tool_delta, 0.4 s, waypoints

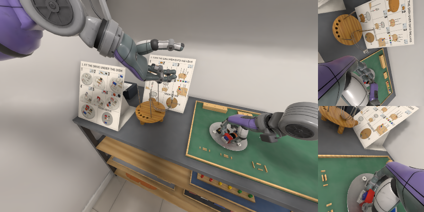R 296 381 268, 0 100 -1, -31 0 95, 28, tips 15 25 124, 23 69 125, 6 68 125, -10 40 61. L 39 85 282, 100 4 2, 5 -91 -42, 69, tips 15 -5 125, 24 -89 126, 6 -89 125, -10 -41 66. Base. Head 0 39. Camera 426, 0 63 78, 100 0 0

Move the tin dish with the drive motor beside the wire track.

R500500477500500500485t503527491i498485496m500488495r500500497 L500500500500500500501t500500500i500499500m500500500r500500500 E500500
